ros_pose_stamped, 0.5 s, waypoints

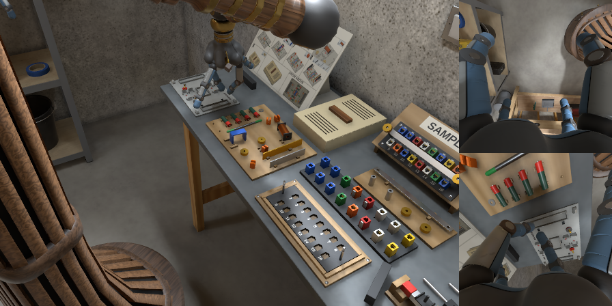R 619 -123 83, 5 0 -100, 5 100 0, 12, tips 0 -16 179, 146 0 158, 0 16 179, -143 0 160. L 293 653 278, 0 0 -100, 39 -92 0, 195, tips 0 110 179, 110 0 179, 0 -110 179, -110 0 179. Base. Camera -300 -779 788, 61 43 -66, 57 -82 0
right_pose: {position: {x: 0.6195, y: -0.1231, z: 0.0829}, orientation: {x: 0.027, y: 0.999, z: 0.001, w: 0.024}}
right_gripper: {position: 0.0122}
right_thumb: {thumb_x: 0.0000, thumb_y: -0.0162, thumb_z: 0.1791}
right_index: {index_x: 0.1457, index_y: 0.0000, index_z: 0.1577}
right_middle: {middle_x: 0.0001, middle_y: 0.0156, middle_z: 0.1792}
right_ring: {ring_x: -0.1430, ring_y: 0.0000, ring_z: 0.1603}
left_pose: {position: {x: 0.2931, y: 0.6532, z: 0.2777}, orientation: {x: -0.980, y: -0.197, z: 0.000, w: 0.001}}
left_gripper: {position: 0.1954}
left_thumb: {thumb_x: 0.0000, thumb_y: 0.1098, thumb_z: 0.1788}
left_index: {index_x: 0.1098, index_y: 0.0000, index_z: 0.1788}
left_middle: {middle_x: 0.0000, middle_y: -0.1098, middle_z: 0.1788}
left_ring: {ring_x: -0.1098, ring_y: 0.0000, ring_z: 0.1788}
base: {forward: 0.0000, left: 0.0000, turn_left: 0.000}

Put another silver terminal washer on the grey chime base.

right_pose: {position: {x: 0.6602, y: -0.2292, z: 0.0738}, orientation: {x: 0.446, y: 0.893, z: -0.025, w: 0.044}}
right_gripper: {position: 0.0124}
right_thumb: {thumb_x: 0.0000, thumb_y: -0.0154, thumb_z: 0.1787}
right_index: {index_x: 0.1460, index_y: 0.0000, index_z: 0.1574}
right_middle: {middle_x: 0.0001, middle_y: 0.0154, middle_z: 0.1792}
right_ring: {ring_x: -0.1460, ring_y: 0.0000, ring_z: 0.1573}
left_pose: {position: {x: 0.2929, y: 0.6538, z: 0.2770}, orientation: {x: -0.980, y: -0.197, z: 0.001, w: 0.002}}
base: {forward: 0.0000, left: 0.0001, turn_left: 0.000}
